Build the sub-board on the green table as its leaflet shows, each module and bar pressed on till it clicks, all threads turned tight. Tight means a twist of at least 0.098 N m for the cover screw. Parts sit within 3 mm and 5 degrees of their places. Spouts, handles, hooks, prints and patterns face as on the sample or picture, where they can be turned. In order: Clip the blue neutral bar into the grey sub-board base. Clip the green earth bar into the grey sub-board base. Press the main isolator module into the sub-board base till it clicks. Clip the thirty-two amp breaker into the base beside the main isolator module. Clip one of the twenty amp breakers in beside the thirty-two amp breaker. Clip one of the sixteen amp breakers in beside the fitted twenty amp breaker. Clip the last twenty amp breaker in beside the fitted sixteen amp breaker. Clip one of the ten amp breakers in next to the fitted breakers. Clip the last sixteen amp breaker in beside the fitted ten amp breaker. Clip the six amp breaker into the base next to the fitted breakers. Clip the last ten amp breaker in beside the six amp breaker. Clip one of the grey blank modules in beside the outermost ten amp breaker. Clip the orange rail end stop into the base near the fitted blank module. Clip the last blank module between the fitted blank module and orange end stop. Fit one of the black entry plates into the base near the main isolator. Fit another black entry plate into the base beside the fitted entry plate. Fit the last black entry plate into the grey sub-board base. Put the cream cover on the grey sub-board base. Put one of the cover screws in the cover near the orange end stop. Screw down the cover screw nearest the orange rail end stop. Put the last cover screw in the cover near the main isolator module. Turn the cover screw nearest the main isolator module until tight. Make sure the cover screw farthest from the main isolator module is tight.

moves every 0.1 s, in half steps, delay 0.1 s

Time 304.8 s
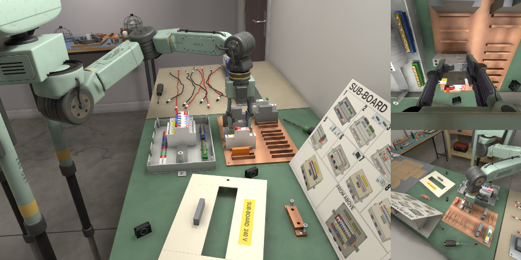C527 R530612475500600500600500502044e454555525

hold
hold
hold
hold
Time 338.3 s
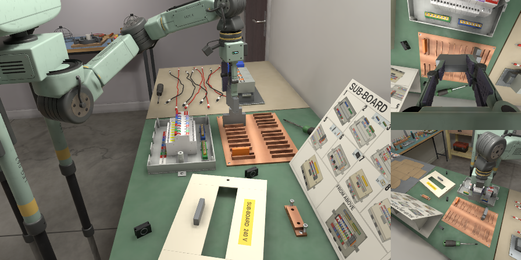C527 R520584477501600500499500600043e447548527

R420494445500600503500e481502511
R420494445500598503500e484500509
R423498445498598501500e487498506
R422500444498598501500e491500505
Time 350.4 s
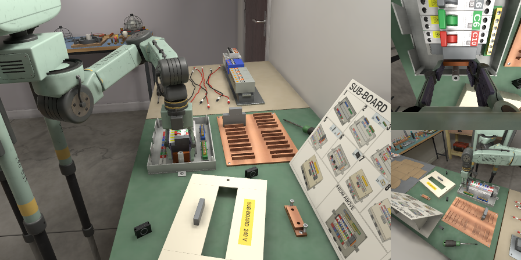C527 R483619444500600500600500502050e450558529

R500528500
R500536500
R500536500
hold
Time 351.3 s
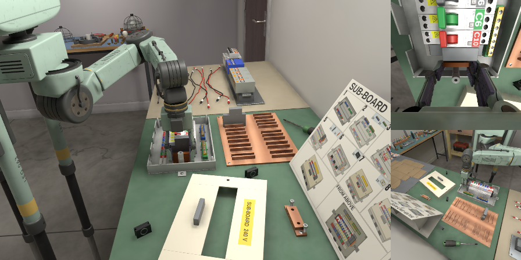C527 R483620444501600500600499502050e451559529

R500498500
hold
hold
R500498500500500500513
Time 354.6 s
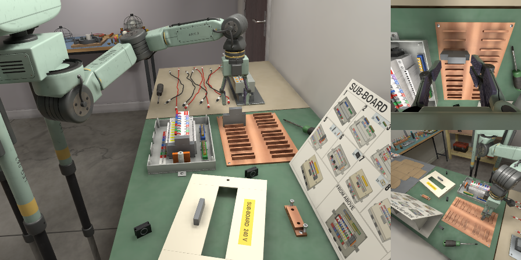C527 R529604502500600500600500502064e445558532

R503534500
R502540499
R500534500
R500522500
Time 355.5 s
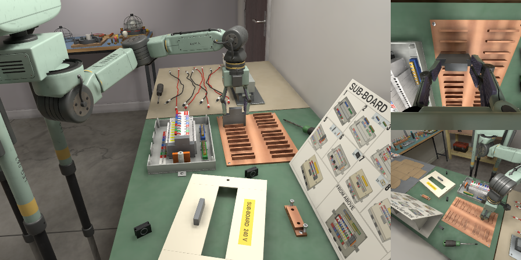C527 R530612502500600500600500502063e445563533

R500500500500500500460
R500500500500500500460
R500500500500500500460
R500500500500500500490
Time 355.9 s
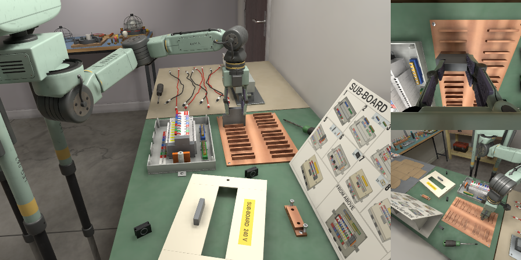C527 R530612502500600500600500501044e445563533

R500500500500500500490
R500500500500500500490
hold
hold
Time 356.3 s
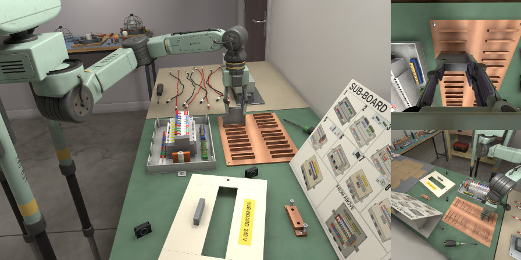C527 R530612502500600500600500501043e445563533

hold
hold
R500486500e500486497
R497470497e497478497
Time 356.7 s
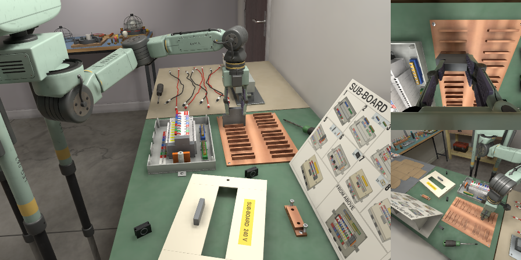C527 R530612502500600500600500501043e445562532

R483452480e493472498
R465446459e489472499
R446448438e480468501
R433452420e480470501
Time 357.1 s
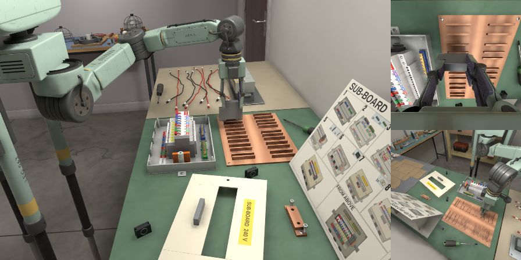C527 R523601494501600501600499501043e442556532

R427458413e482470500
R427464413e486470496
R427468413e490472495
R424470410497498503500e496474493
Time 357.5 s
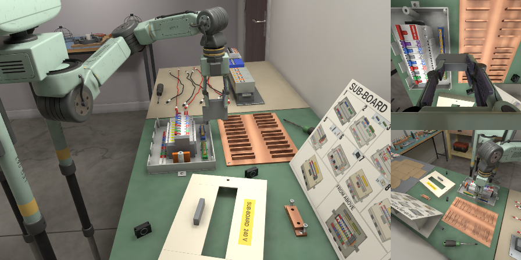C527 R508593476501600501600499501043e439550532

R423470408e501470489
R425474411e505470485
R427484413e511472482
R432500419e514476483
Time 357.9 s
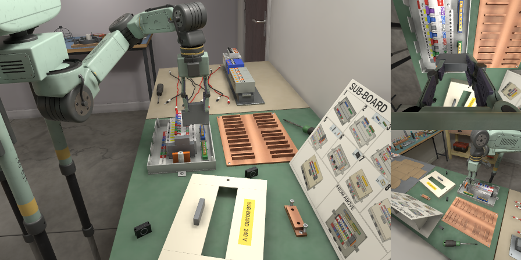C527 R492588458501600501600499502043e439543529

R449530438e517490486
R467554459e514506495
R484560479498500501500
R495548491
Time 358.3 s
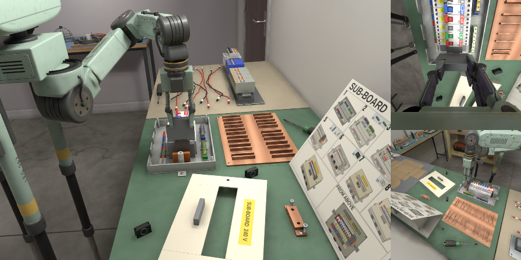C527 R484597448500600500600500502043e442543528

R499530498
R501514502
hold
hold
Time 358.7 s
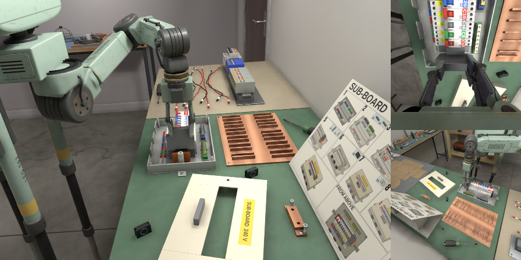C527 R484601448500600500600500502043e443545528

hold
R500502503
R500506506
R500510506
R500510506
R500514503
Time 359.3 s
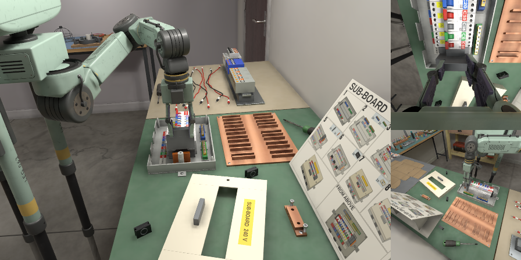C527 R484603449500600500600500502043e442546529

R501518502
R500522500
R499524498e503502500
R499526498e503504500
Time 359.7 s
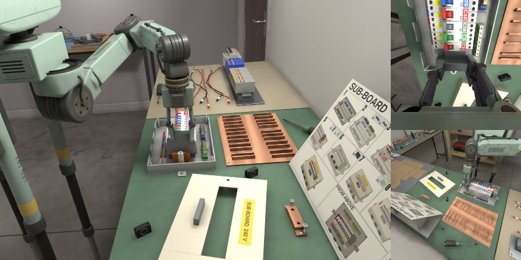C527 R484606449500600500600500502043e443548530

R499524498e503506500
R499520498e503506500
R500518500
R498520501
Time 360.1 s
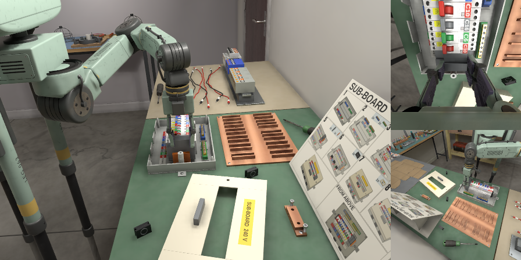C527 R484611449500600500600500502043e443549530

R500526500
R500532500
R500540500
R500542500
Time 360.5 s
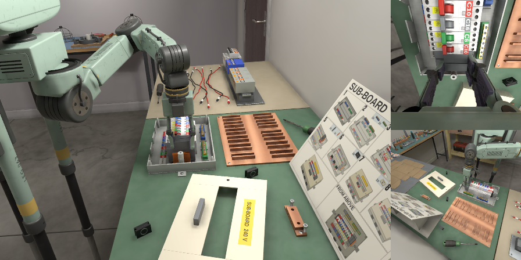C527 R484612449501600500600499502043e444550530

hold
hold
R501526502
R501512502500500503508
R500504500
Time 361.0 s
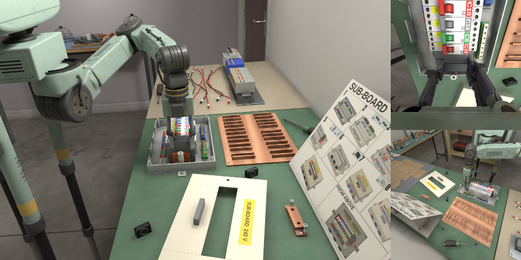C527 R484612449501600500600499502043e444550530

R500500500e498496501
R500498500500500500500e497492500
hold
hold
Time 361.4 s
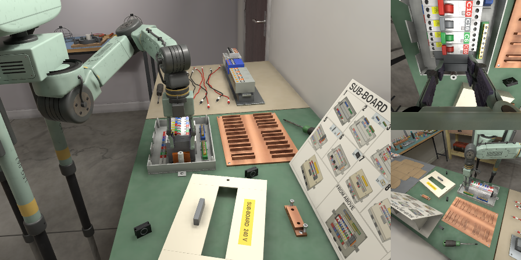C527 R484612449500600500600500502044e443549530

hold
hold
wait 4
R500498500500500500518
hold
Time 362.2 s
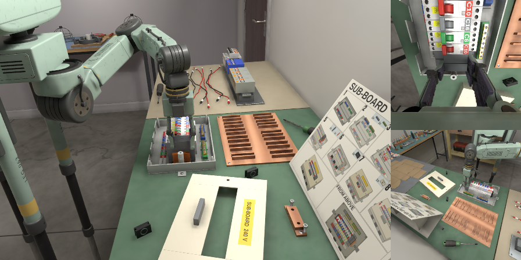C527 R484612449500600500600500502046e443549530

hold
hold
hold
hold
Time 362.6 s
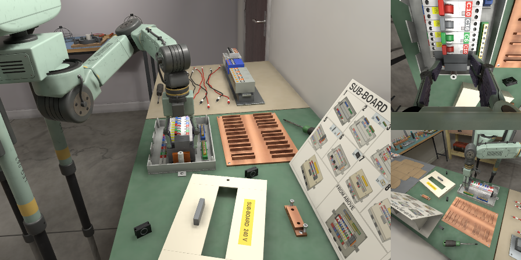C527 R484612449500600500600500502062e443549530

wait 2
R500490500
R500478500
R500462500
R500456500
R500464500
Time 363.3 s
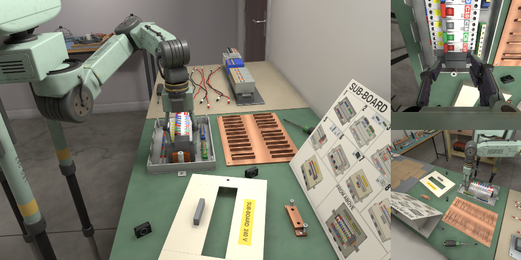C527 R484606449500600500600500502062e443547529

R500476500e495486497
hold
R500496500
hold
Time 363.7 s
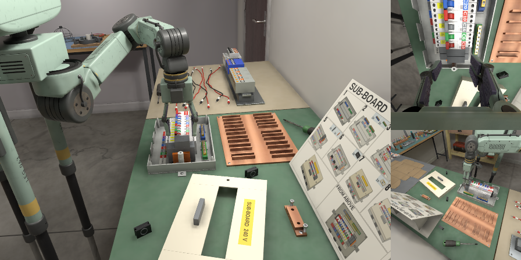C527 R484601449500600500600500502062e442545529

hold
B501500500
B509499500
B521498500
B529497500
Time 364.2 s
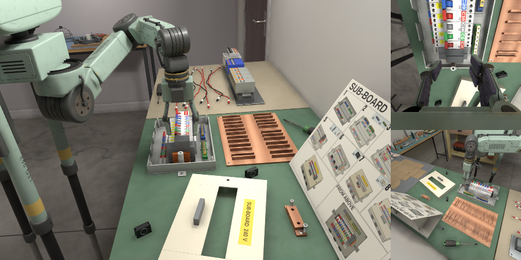C527 R487601449500600500600500502062e445545529

B527497500
hold
hold
hold
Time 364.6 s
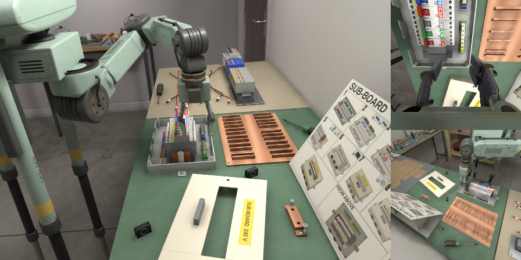C527 R495601448500600500600500502062e453545528

hold
hold
hold
R501498502
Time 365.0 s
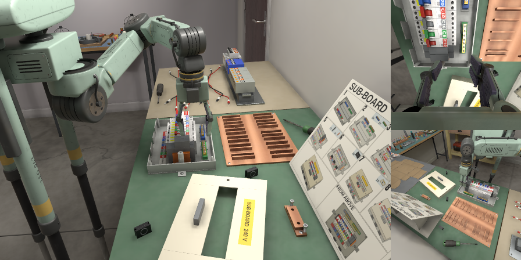C527 R494601448500600500600500502062e452545528

R514492501
R533484501497502500467
R564476500494504500500
R595470502494506500500e543504479
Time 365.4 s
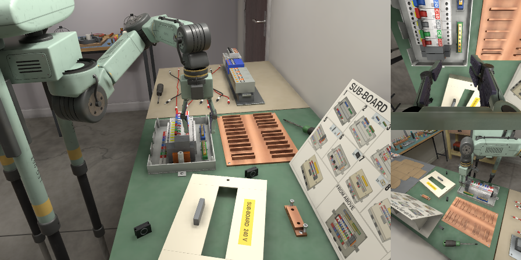C527 R501598448500600498600500500057e455546527

R616468502493506501500e553500470
R622468503492506499500e556502464
R626468502492508499500e561508460
R629470502493508498500e566510453
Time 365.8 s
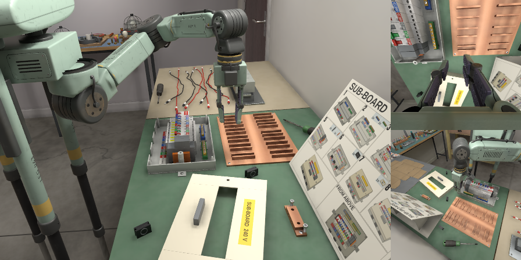C527 R526591449499600492600501495029e467547519

R628472500493508498500e565506446
R630470503490508498500e567506439
R630470503490506498500e569508430
R627474503493506498500e568506417
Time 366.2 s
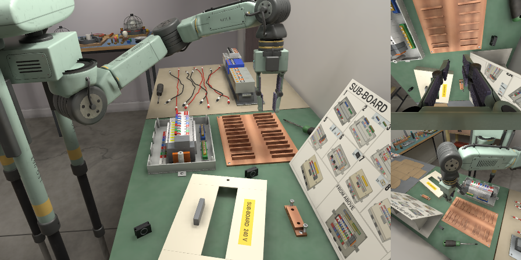C527 R553585449497599486599501490029e482549507

R623486501493506498500e567506407
R618500501493506498500e562510398
R596540501495506497500e554524416
R575578501497504497500
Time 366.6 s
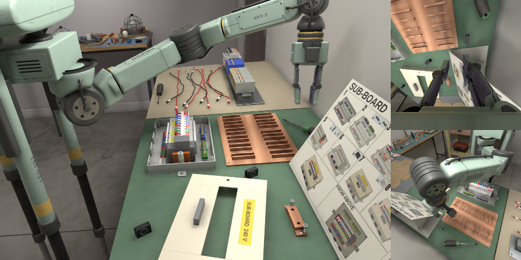C527 R576586450496598480599501485029e495551486

R548606503497502497500
R524616500
R508602501e500546527
R503582500
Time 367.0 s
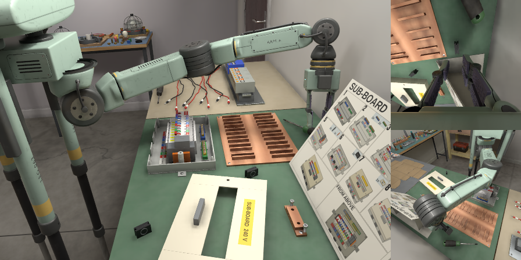C527 R582608450496598479599500484029e498563485

R500552500
R500530500
R500512500
hold
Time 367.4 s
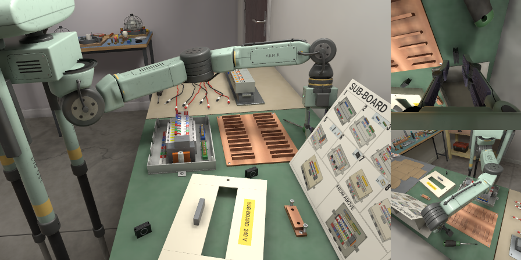C527 R583616450497598479599500484029e498567488

hold
R500508500500492500500
R500520500501486502500
R500532500501488502500
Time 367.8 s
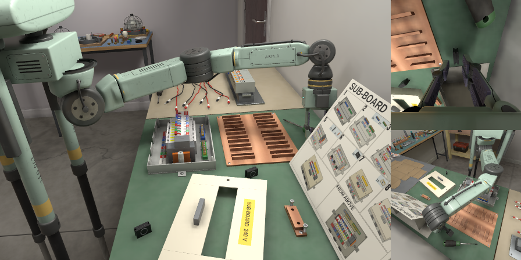C527 R582617450498598479599500489029e498568488

R500538500500494500500
R500532500
R500520500
hold
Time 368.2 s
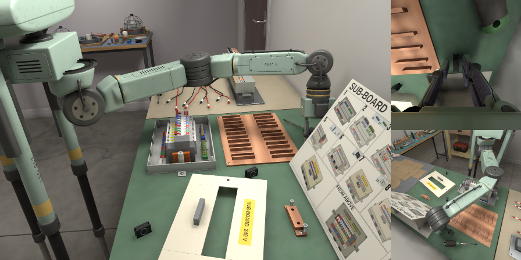C527 R583624450498598479600500492029e498571490

hold
R500500500500500500471
hold
hold
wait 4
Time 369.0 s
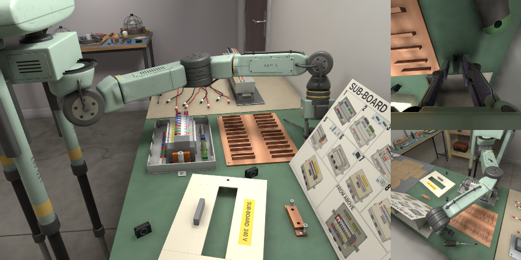C527 R583624450498598479600500492024e498571490

hold
hold
hold
hold
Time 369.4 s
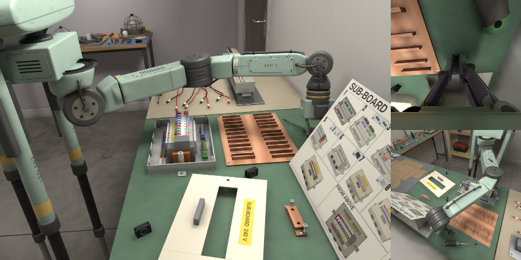C527 R583624450498598479600500492012e498571490

hold
hold
hold
R497486500
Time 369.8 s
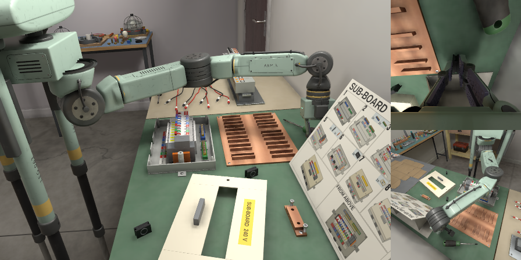C527 R583624450498598479600500492012e498571490

R493468501
R480446507e484466522
R465436512
R461448516
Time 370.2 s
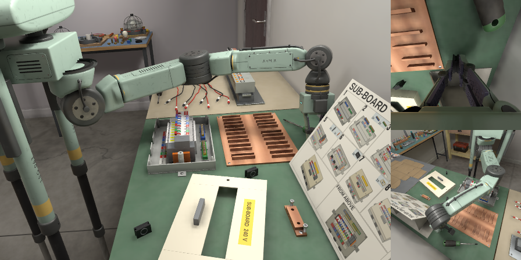C527 R580616451499598480600500492012e495566494

R464472513
R477498507
R487512503
R496512501
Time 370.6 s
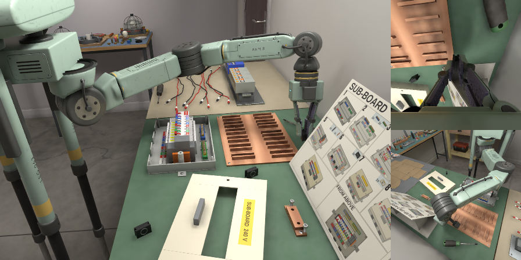C527 R573612453498598479600500492012e491565500

hold
hold
hold
B496501500
B485505500
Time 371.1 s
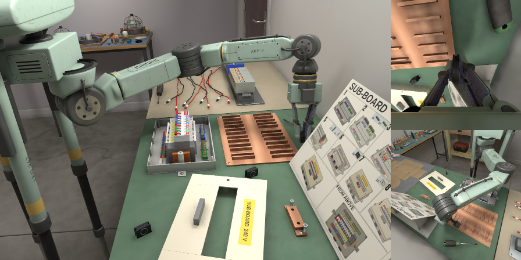C527 R573613453498598479600500492012e491565500

B470511500
B457516500
B449518500
B449518500
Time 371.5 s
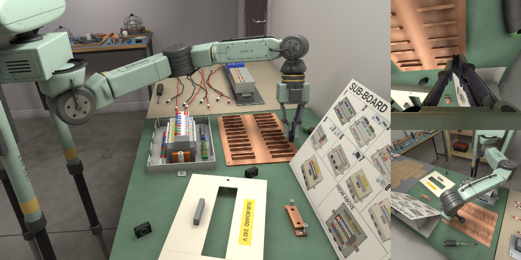C527 R560613457498598479600500492012e475565505

B456516500
B469512500
R503504500 B486505500
hold
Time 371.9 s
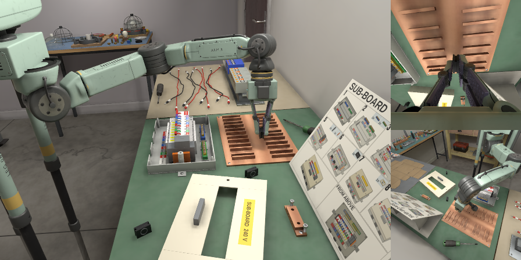C527 R543612463499598479600500492012e461565510

hold
hold
hold
hold
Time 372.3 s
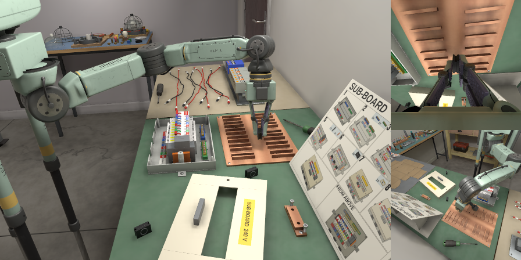C527 R543613463498598479600500492012e462565510

hold
R484496506
R464490513
R434482525497498500500
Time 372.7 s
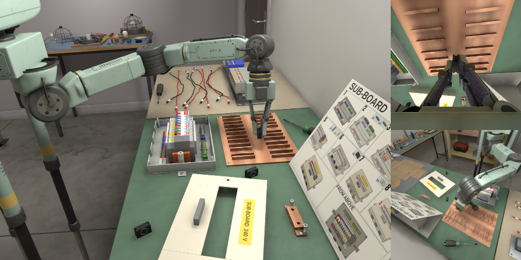C527 R541612463498598480600500492012e459565513

R409478532496496501500e431492582
R391474539494496502500e415488588
R382470542494496502500e408490583
R380468541494496502500e406494574
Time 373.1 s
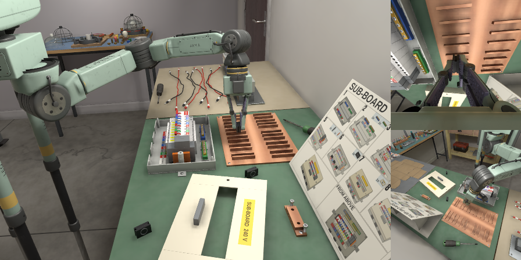C527 R522608470500597477600499495012e442563531

R377470541495496504500e396496569
R378472543495498504500e395498559
R376472544495498504500e390502553
R376476544494496502500e382506547
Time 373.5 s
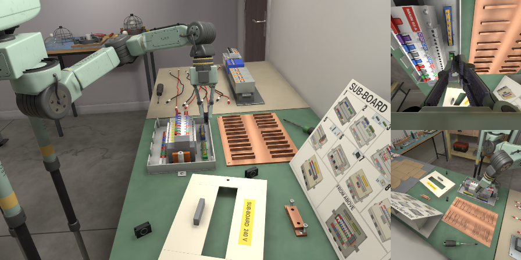C527 R496602479500597474600499497012e419563545

R380484541494496502500e380512539
R375496542494496502500e373522531
R380508541e377536523
R398534536497498503500e390550514
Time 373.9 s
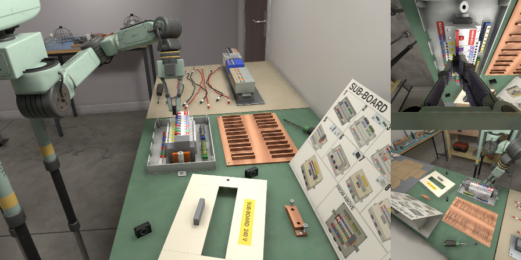C527 R471599488501596471600499501012e393567551

R423558527497498503500e409552505
R458566516e443548502
R484554506498500501500e476532500
R497536500
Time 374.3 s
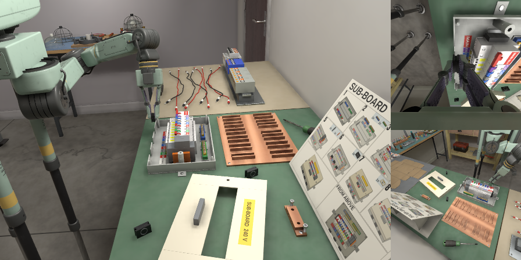C527 R458610493501595469600500502012e380577552

R500516500
hold
hold
hold
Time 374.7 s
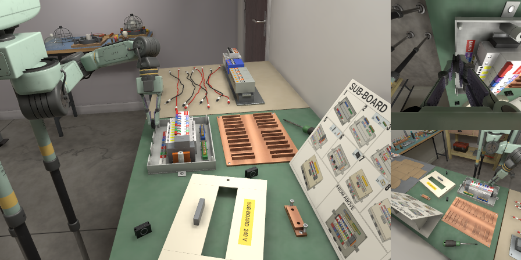C527 R457614493501595469600500502012e379578552

hold
R500504500
R500510500
R500514500
R498512501
R498508504503500500500
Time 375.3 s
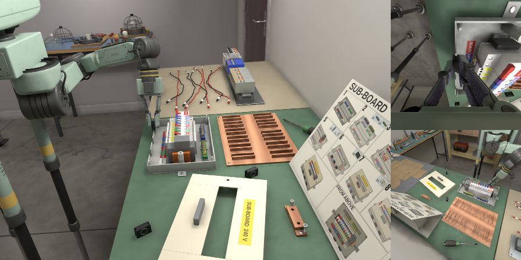C527 R457616493501595469600500502012e379580552

R500504506506500500500
R501502504513500502500
R500504500518500500500
R502506499516500500500
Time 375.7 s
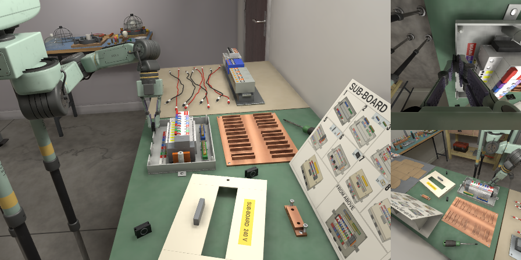C527 R457617493500597474600500501012e381577552

R500506500
hold
hold
R501500502
